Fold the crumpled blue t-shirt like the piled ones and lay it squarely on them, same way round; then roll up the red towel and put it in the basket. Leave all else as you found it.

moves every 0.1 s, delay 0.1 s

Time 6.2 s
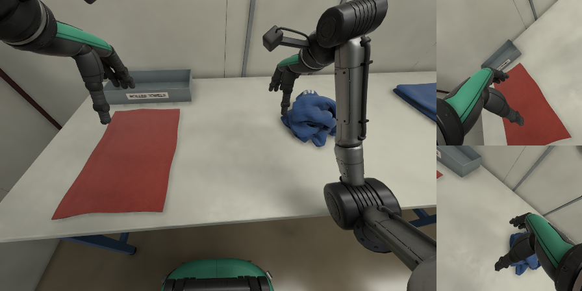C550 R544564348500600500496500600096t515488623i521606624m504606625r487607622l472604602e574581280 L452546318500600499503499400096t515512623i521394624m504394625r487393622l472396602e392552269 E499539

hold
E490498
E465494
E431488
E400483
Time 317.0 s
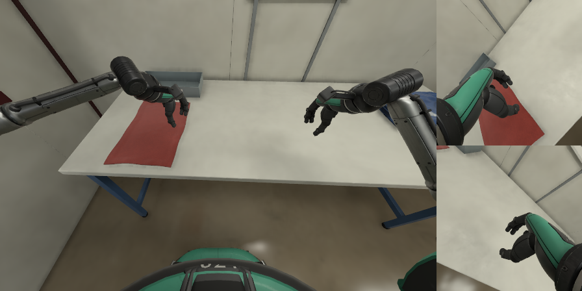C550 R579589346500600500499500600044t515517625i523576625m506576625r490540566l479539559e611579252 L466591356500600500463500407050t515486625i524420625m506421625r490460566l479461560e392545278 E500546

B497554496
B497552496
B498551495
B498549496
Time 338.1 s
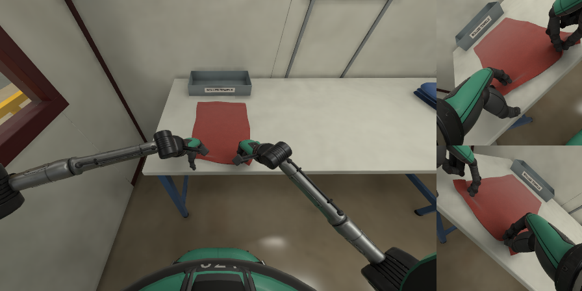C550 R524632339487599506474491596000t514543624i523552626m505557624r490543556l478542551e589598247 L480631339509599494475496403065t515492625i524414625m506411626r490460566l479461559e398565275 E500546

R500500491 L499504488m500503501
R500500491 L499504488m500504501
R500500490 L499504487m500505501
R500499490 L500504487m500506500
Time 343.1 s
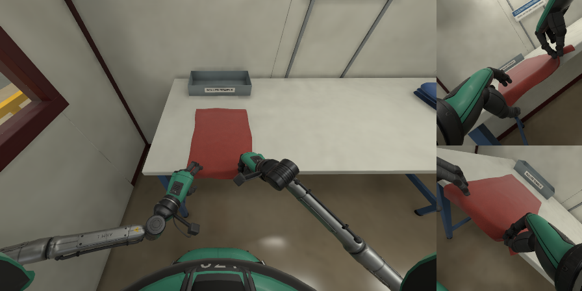C550 R524632325487599506474491596000t514543624i523552626m505557624r490543556l478542551e593597236 L481635321527575560481566427063t515492625i524414625m506414625r490460566l479461559e391577249 E500546

L500502500503500499500
L500502500503500499500
L500502500504500499500
L500503500505500499500
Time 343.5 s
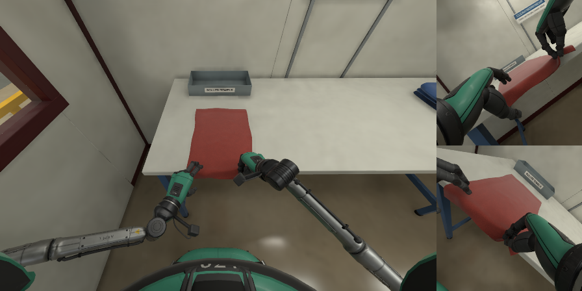C550 R524632325487599506474491596000t514543624i523552626m505557624r490543556l478542551e593597236 L481635321528572563482569430077t515499625i524407625m506407625r490460566l479461559e391578249 E500546

L500503500505500499500
L500503500504500499500
L500503500504500499500
L500503500505500499500
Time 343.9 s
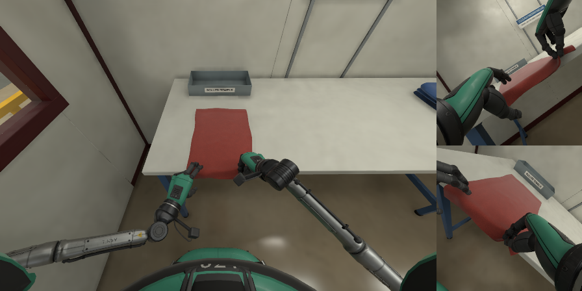C550 R524632325487599506474491596000t514543624i523552626m505557624r490543556l478542551e593597236 L481636322529567568483574435077t515499625i524407625m506407625r490460566l479461559e393580249 E500546

L500503500505500499500
L500502501504500499500
L500500504504500499500
L500499506505500498500
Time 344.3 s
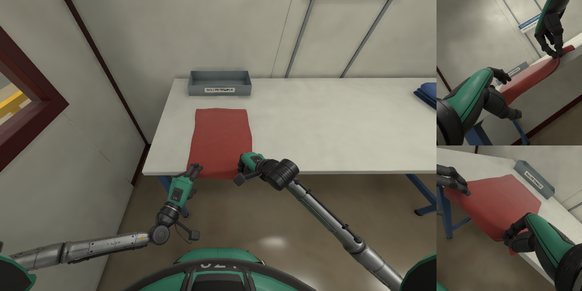C550 R524632325487599506474491596000t514543624i523552626m505557624r490543556l478542551e593597236 L481637322530562572484578440077t515499625i524407625m506407625r490460566l479461559e394582249 E500546

L500498508505500498500
L500498510504500499500
L500498510504500499500
L500498508504500499500
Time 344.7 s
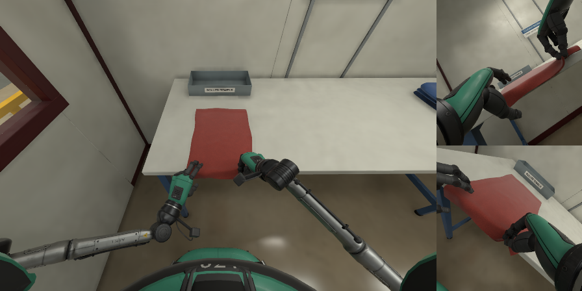C550 R524632325487599506474491596000t514543624i523552626m505557624r490543556l478542551e593597236 L481637325531556576486582445077t515499625i524407625m506407625r490460566l479461559e396583250 E500546

L500498505
L500499504502499500500
hold
L500500501500500500500
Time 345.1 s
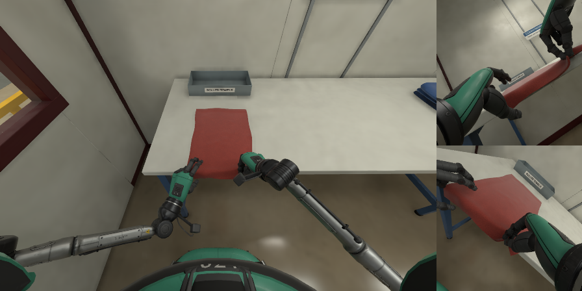C550 R524632325487599506474491596000t514543624i523552626m505557624r490543556l478542551e593597236 L481636328532553579487585449077t515499625i524407625m506407625r490460566l479461559e398584251 E500546

L500500500
hold
Li500502500m500503500
L500500498t500497500i500505500m500505500
L500499497m500505500
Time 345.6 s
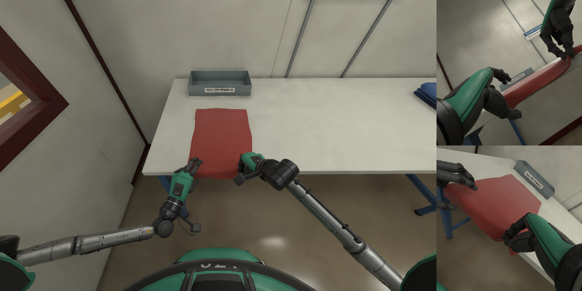C550 R524632325487599506474491596000t514543624i523552626m505557624r490543556l478542551e593597236 L481636328532553579487585449076t515499625i524408625m506408625r490460566l479461559e398584251 E500546

L499499497i500505500m500505500
L499500498t500498500i500505500m500505500
L500500497t500498500i500505500m500505500
L500499497i500505500m500505500
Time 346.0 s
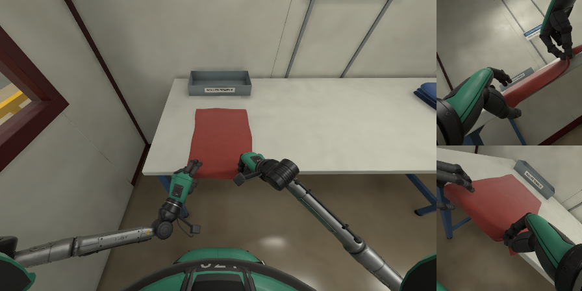C550 R524632325487599506474491596000t514543624i523552626m505557624r490543556l478542551e593597236 L481636327532553579487585449066t515496625i524415625m506415625r490460566l479461559e397584251 E500546

L499499497t500498500i500505500m500505500
L499499497t500498500i500505500m500505500
L500500497t500498500i500505500m500505500
L500500498t500497500i500505500m500505500
